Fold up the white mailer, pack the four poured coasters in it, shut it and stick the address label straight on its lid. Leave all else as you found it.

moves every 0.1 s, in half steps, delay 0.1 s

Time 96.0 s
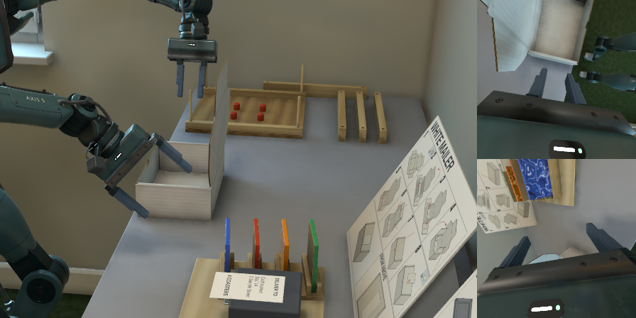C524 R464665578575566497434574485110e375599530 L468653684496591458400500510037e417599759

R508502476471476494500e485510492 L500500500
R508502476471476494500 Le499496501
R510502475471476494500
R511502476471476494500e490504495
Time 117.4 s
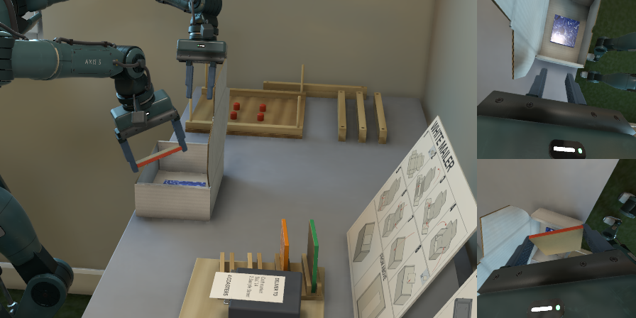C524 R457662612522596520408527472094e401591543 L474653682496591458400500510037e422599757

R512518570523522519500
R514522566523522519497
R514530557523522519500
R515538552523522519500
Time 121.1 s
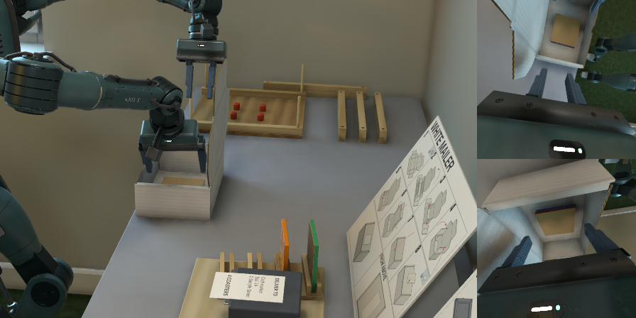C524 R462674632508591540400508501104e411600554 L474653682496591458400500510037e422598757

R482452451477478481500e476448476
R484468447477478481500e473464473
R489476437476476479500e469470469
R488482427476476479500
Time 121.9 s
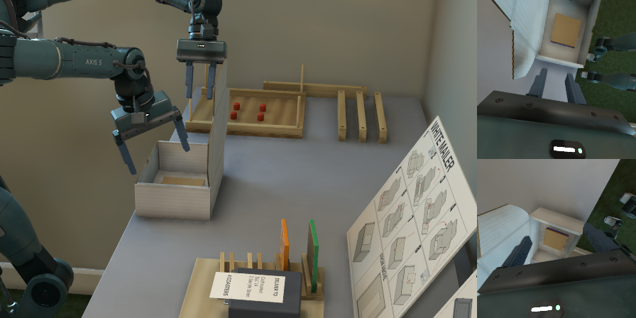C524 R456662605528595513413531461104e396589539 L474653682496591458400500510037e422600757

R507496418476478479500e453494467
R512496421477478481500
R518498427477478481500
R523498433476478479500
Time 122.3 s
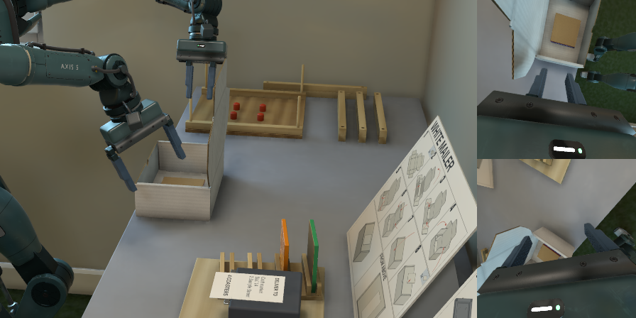C524 R458661590540592504425535444104e388589533 L474653682496591458400500510037e422600757

R531500445477478481500
R540502455477478481500
R553504460476478479500
R564504463477478478500
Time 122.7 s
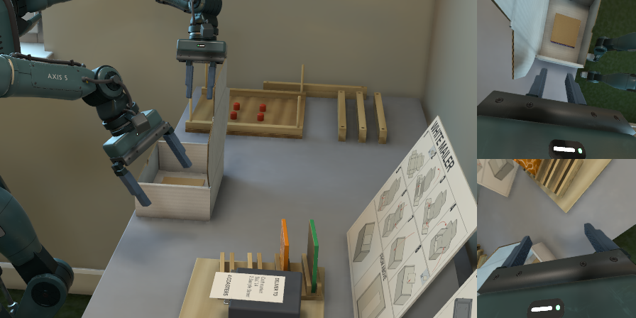C524 R466661576555584497444534424104e383592530 L474653682496591458400500510037e422600757

R572504467478478479500e521502511
R575504467478478479500e524514511
R572504464477478478500e515524505
R565508462476478479500e511526503
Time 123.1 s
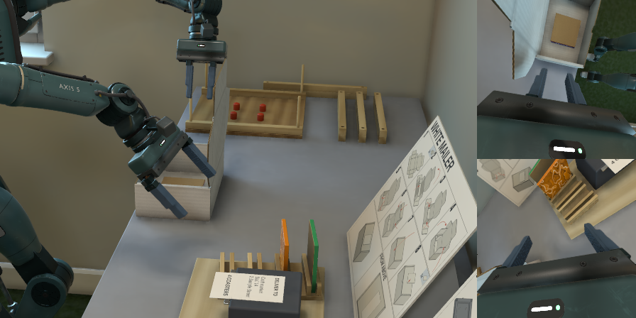C524 R482662569568573494463527411104e388595532 L474653682496591458400500510037e422599757

R563506462477478478500
R563508459478478479500
R561510460478480479500
R561514460477478478500
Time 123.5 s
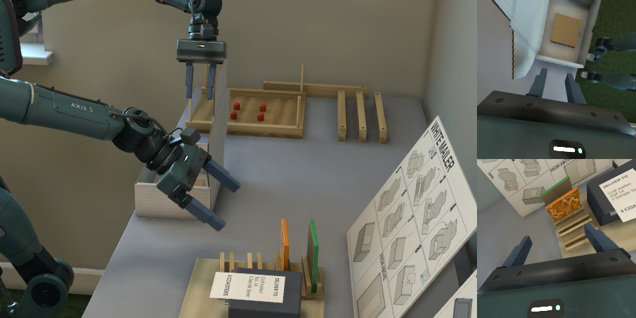C524 R496664560580560495483515403104e391600533 L474653682496591458400500510037e422600757

R558520460477478478500
R553524463480480481500
R529518476486488488500
R509506492
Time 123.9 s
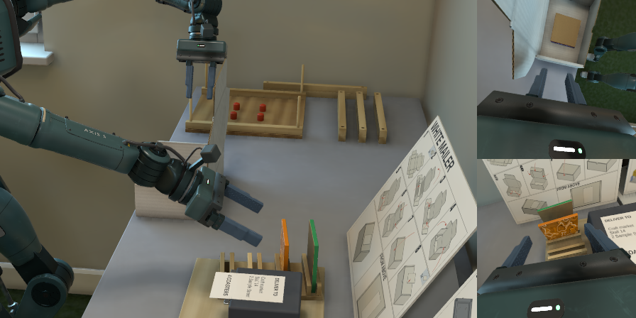C524 R508668552588548500499501400104e394609536 L474653682496591458400500510037e422600757

hold
hold
R524516500503498500506
R548528499501494499500
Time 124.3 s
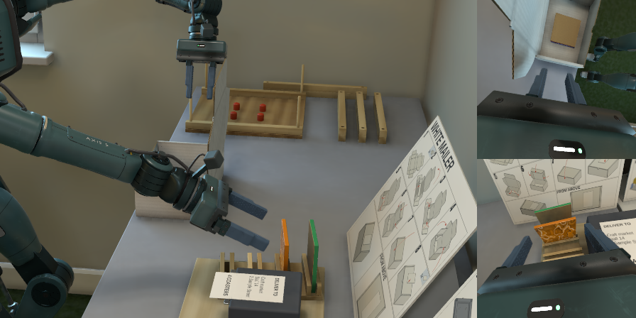C524 R508669552588547500500500400104e396610537 L474653682496591458400500510037e422600757

R548528502500496500500
R537520502
R518510502
hold
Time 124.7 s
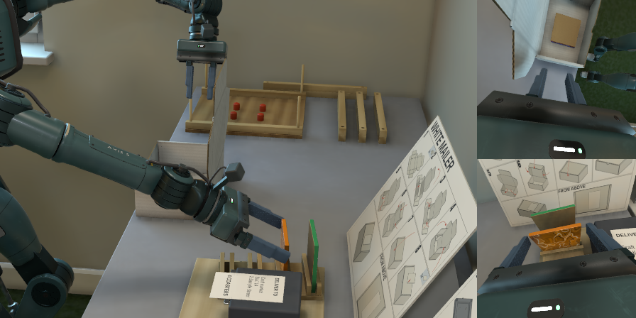C524 R518674552588547502503500400110e403614544 L474653682496591458400500510037e422600757

hold
hold
R501500499500500500497
R501500499500500500497
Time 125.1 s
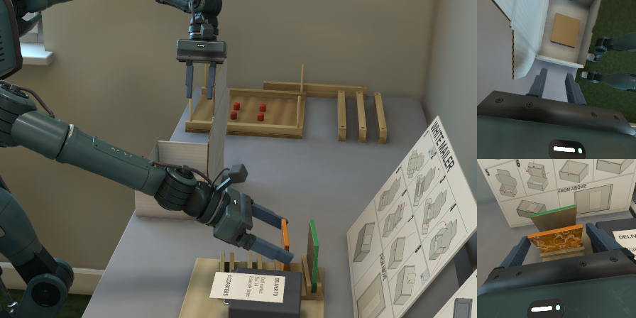C524 R518674552588547502503500400110e403614544 L474653682496591458400500510037e422600757

R500500500500500500497
hold
R500500500500500500497
R500500500
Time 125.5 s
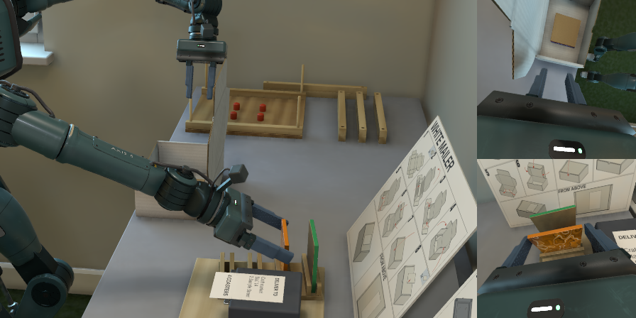C524 R518674552588547502503500400101e403614544 L474653682496591458400500510037e422600757

R500500500500500500497
hold
R500500500500500500497
hold
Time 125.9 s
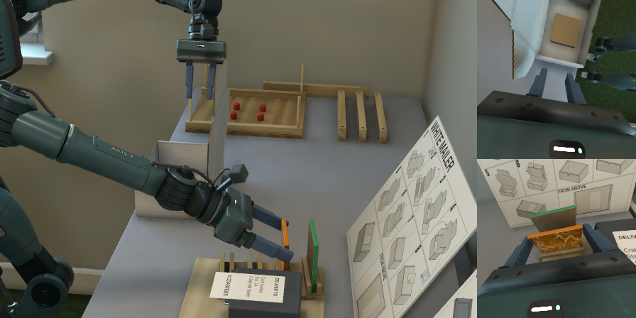C524 R518674552588547502503500400095e403614544 L474653682496591458400500510037e422600757

R500500500500500500497
hold
R500500500500500500497
R500500500500500500497
R500500500500500500497
R500500500500500500497
R500494500500500500497
R500482500500500500497
R500466500500500500497
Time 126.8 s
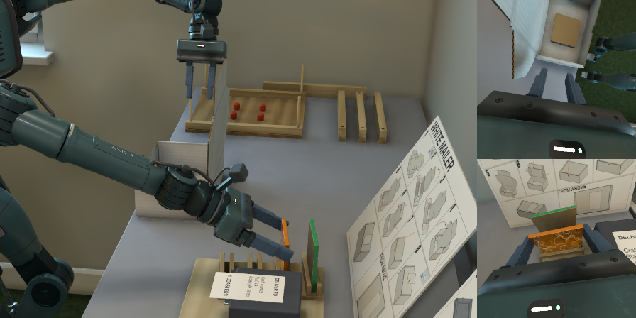C524 R518673552588547502503500400094e403613544 L474653682496591458400500510037e422600757

R500456500500500500497
R491454511504504504497
R472460526514512512497
R452470533520520517497e486430491
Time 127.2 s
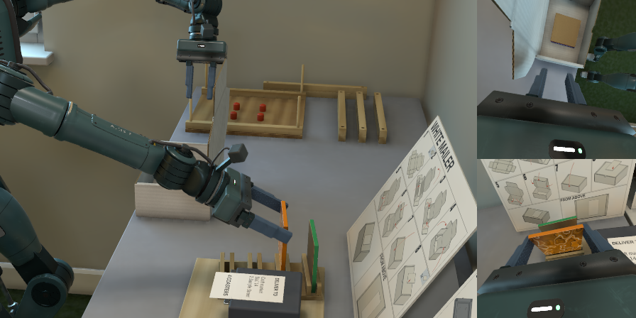C524 R515663555586550501498505400094e402600543 L474653682496591458400500510037e422600757

R437482535522522521497e473456479
R430490536523522522497e467478473
R428494536523522522497e462490470
R428494533523522522497e462502470
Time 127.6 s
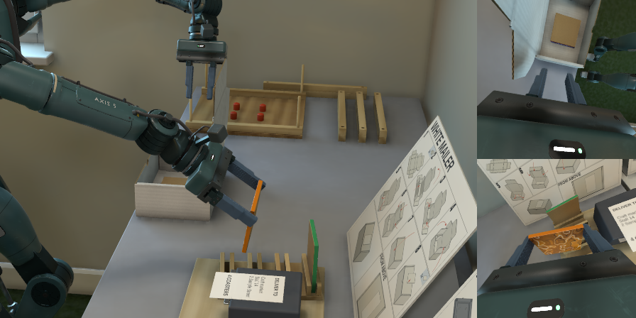C524 R500660562577564496479519404094e395594537 L474653682496591458400500510037e422599757

R429494529523522522497e466502474
R426496529523524522497e471496480
R425498530523524519497e475492485
R422498530523522519497
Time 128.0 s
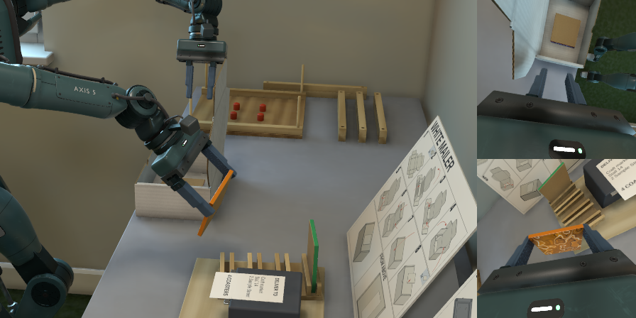C524 R486659568567574495462529412094e390594534 L474653682496591458400500510037e422599757

R422498527523522522497
R426498529523524522497
R435500532524524521497
R444500537524524521497
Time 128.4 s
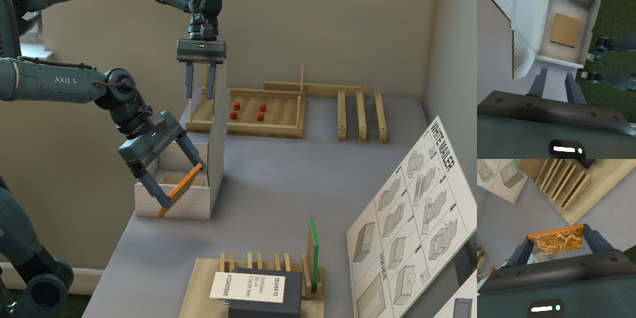C524 R468659575552585499440536428094e383592530 L474653682496591458400500510037e422599757

R458500543522522521497
R465500556523522522497e521488514
R468504569523522522497e527484518
R477504578523522519497
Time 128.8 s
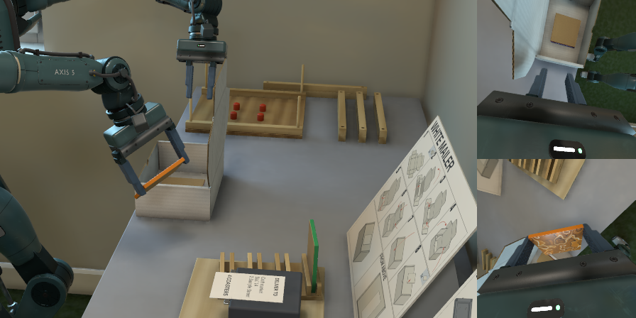C524 R459659587538592506424535446094e387590532 L474653682496591458400500510037e422599757

R480506585524522521497
R488506584523522522497
R496508582523522522500
R503510581524522521500
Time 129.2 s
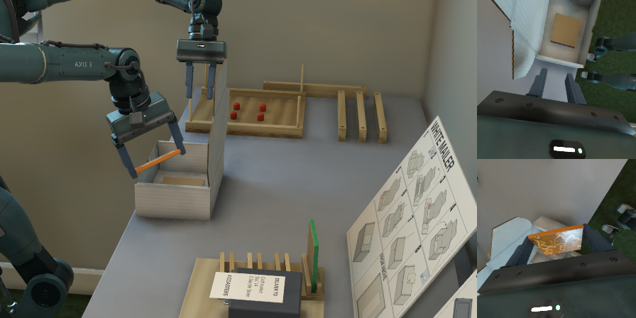C524 R457661605525595516411529466094e397591539 L474653682496591458400500510037e422599757

R508514580524524521500e546508542
R511518577523522519497
R512522573523522519497
R514528566523522519500
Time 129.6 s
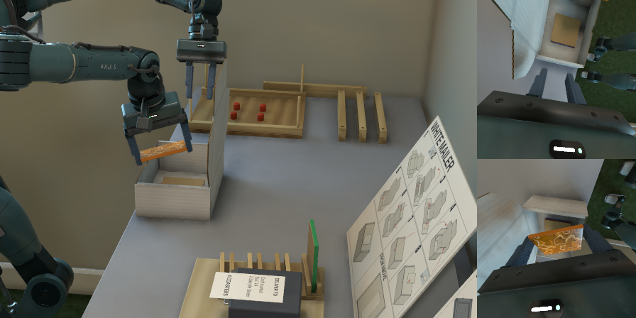C524 R458665622514595529403518487094e406594548 L474653682496591458400500510037e422599757

R516538559523522519500
R517550552523524519500
R521560543523524519500e520554528
R517552531518518516500e516544523
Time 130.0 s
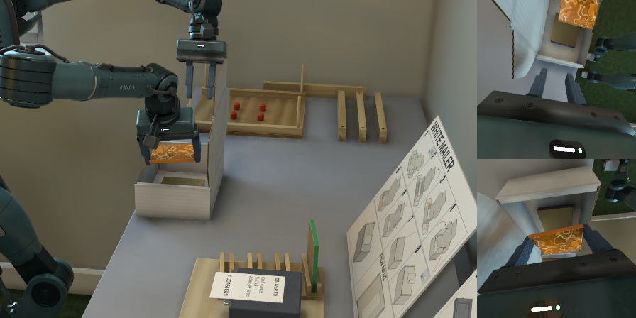C524 R462675633506590543400504506094e412605555 L474653682496591458400500510037e422599757

R508526515510508508500e507522510
hold
R500498497
hold
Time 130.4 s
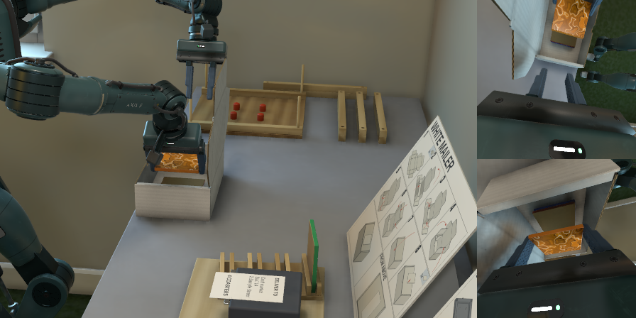C524 R463678635505588547401500510094e413608556 L474653682496591458400500510037e422600757

R501518501
R502550509
R502562511
R502550509
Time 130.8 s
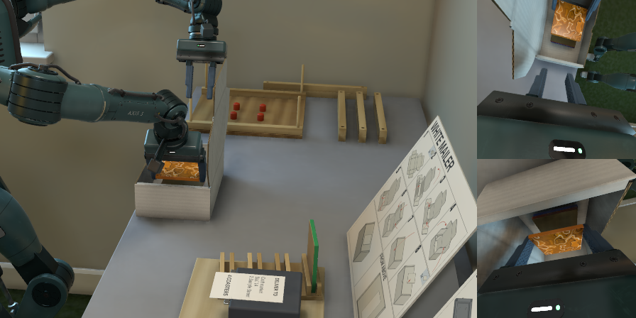C524 R464685636504588547400500510094e414611557 L474653682496591458400500510037e422600757

R501532504
R500520500
R500508500
R500504500
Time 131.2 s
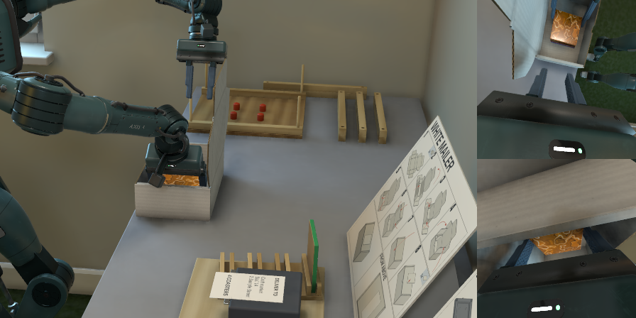C524 R464691637504588547400500510094e414616560 L474653682496591458400500510037e422600757

hold
hold
R500504500500500500510
hold
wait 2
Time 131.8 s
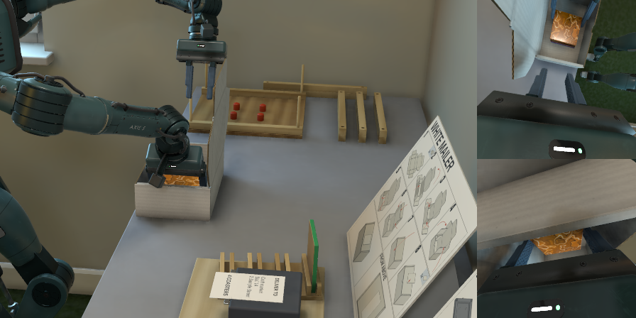C524 R464691637504588547400499510094e414616560 L474653682496591458400500510037e422600757

hold
hold
R497480494499500499500e499478493
R496440487497498497500e494456481
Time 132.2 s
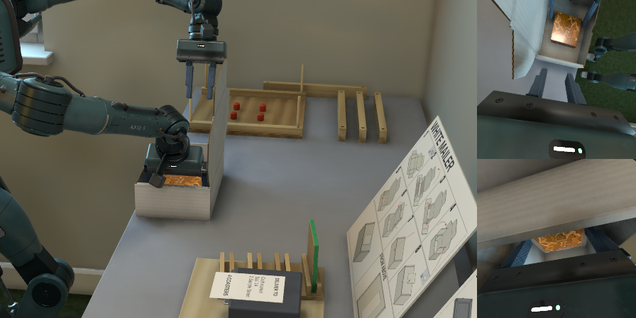C524 R464691637504588547400499510104e414616560 L474653682496591458400500510037e422600757

R492412480493494493500e487440471
R487410471485486487500e486432472 Le499498501
R483426464478478482500e481436474
R484436458477476481500e479444474
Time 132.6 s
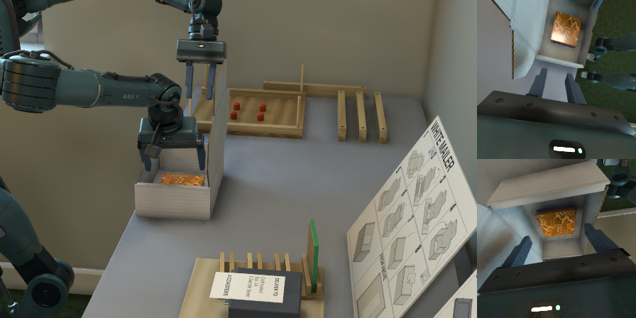C524 R462674632508591541400508502104e412604555 L474653682496591458400500510037e422600757

R481452450477478481500e473452470
R484464441477478481500
R486476431477478481500
R487482423477478481500
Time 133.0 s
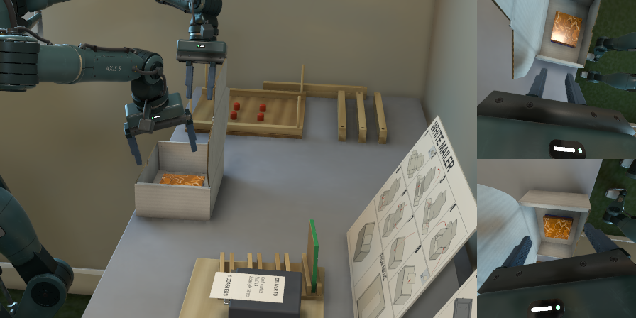C524 R458664618518595525405523480104e405592546 L474653682496591458400500510037e422599757

R490488417477478481500
R494492419477478481500e455484462
R500496416476478479500
R510494413476478479500
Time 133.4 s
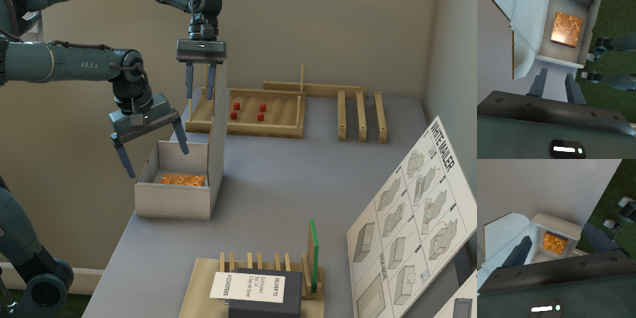C524 R456662602528595514413531462104e397590539 L474653682496591458400500510037e422599757

R518496413477478481500
R525498415477478481500
R532498422477478481500
R537498434476478479500e477500486
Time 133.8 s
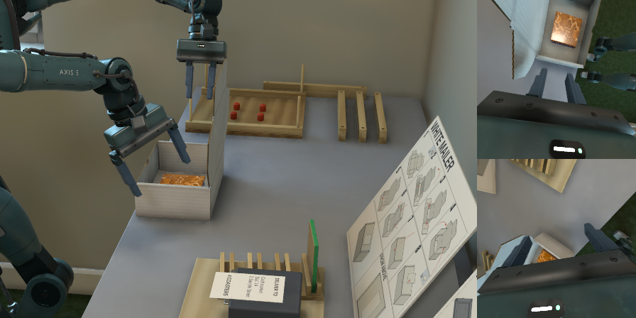C524 R461661584540591504426535443104e387591532 L474653682496591458400500510037e422599757

R544500447477478478500e490498495
R551500459478478479500
R561502466477478481500
R574504471476480479500
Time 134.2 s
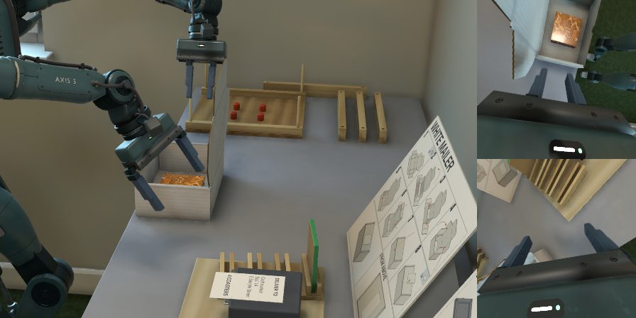C524 R471661574554584497443534426104e385591531 L474653682496591458400500510037e422599757

R581504473477478478500
R581506473478478479500
R579506471478478479500
R578506473478478479500
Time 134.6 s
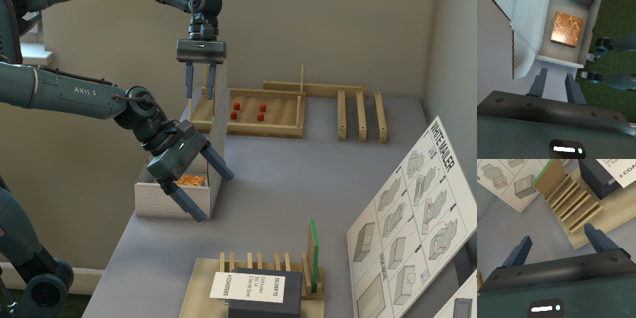C524 R490662567568573494464527411104e392595535 L474653682496591458400500510037e422599757

R575506472478478479500
R574506471477478478500e531516523
R572508469477480478500e530520524
R571510468478480479500e530532524
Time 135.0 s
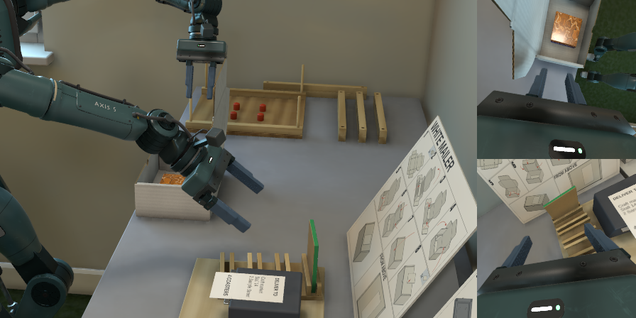C524 R505664561578562495481516403104e397597538 L474653682496591458400500510037e422599757

R568518465478478479500
R564524461477478478500
R545524467482484484500
R521512484493492493500
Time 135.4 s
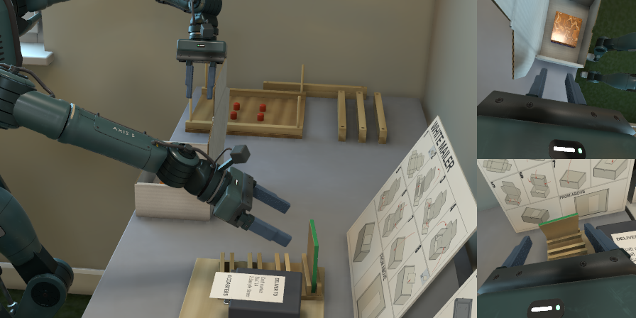C524 R520668553588548500499501400104e404609545 L474653682496591458400500510037e422599757

R504502496
hold
hold
hold
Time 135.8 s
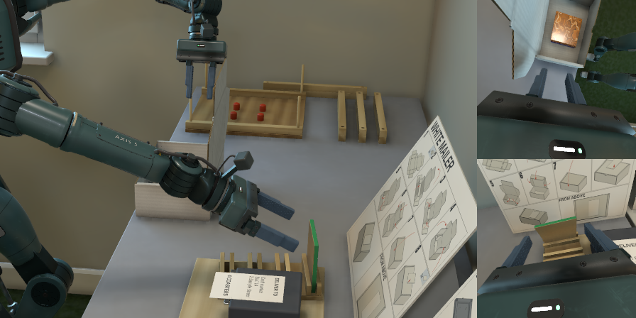C524 R520669552588547500500500400104e404610545 L474653682496591458400500510037e422599757

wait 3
R524516503500500500506
R547528504500498500500
R548528505
R534516502
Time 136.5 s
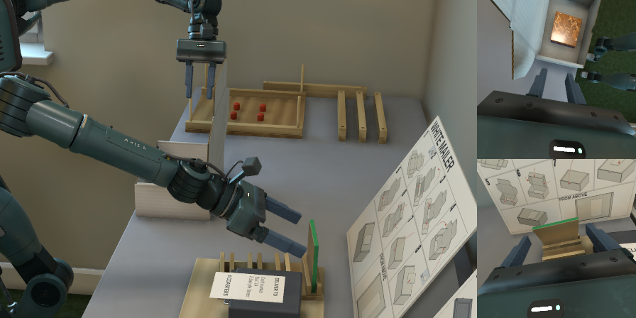C524 R527673553588547501501500400110e412614555 L474653682496591458400500510037e422599757

R517508501
hold
hold
R500498500
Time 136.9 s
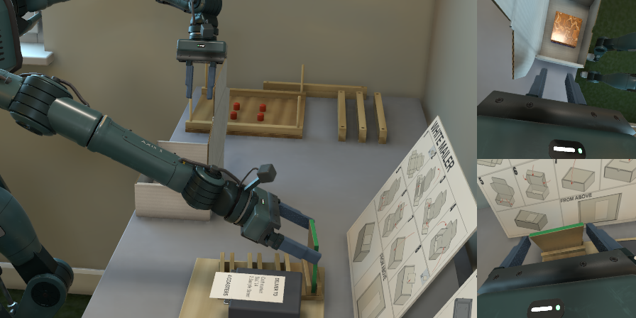C524 R530674553588547501501500400110e414615560 L474653682496591458400500510037e422599757

R501498499500500500497
R501500499500500500497
R500500500500500500497
hold
